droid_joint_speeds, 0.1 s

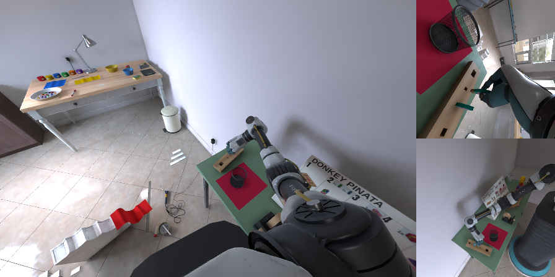R joints 28 34 61 76 -93 -131, 494 -385 100, 47 16 -87, -31 95 0, 0, tips 15 35 124, 17 53 125, 6 44 65, -10 41 58, -22 41 53. Torso joints 445. Base. Head -25 46. Camera 66 -39 769, 63 -29 -72, -42 -91 0

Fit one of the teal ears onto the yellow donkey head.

[-0.35, 0.43, 0.99, 0.36, 0.37, 1.08, 1.00, 0.000, 0.000, 0.000, 0.000, 0.000, 0.000, 0.000, 0.000, 0.000, 0.000, 0.000, 0.000, 0.000, 0.000, 0.000, 0.000, 0.000, 0.000, 0.00, 0.00, 0.00]
